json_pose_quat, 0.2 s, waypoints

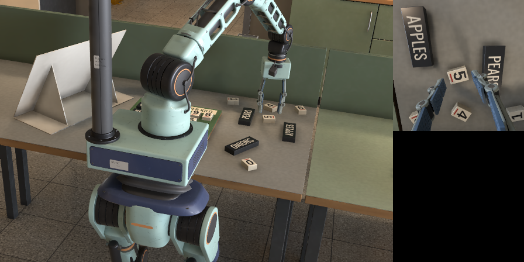R 592 -222 57, 0 1 -100, -27 96 1, 58. Base. Camera -1236 -390 850, 87 21 -45, 26 -96 6
{"arm": {"position": [0.592, -0.222, 0.057], "rotation": [0.003, -0.135, 0.991, 0.004], "gripper": 0.058}, "base": [0.000, 0.000, 0.000]}

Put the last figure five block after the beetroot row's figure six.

{"arm": {"position": [0.593, -0.222, 0.055], "rotation": [0.005, -0.137, 0.991, 0.001]}}
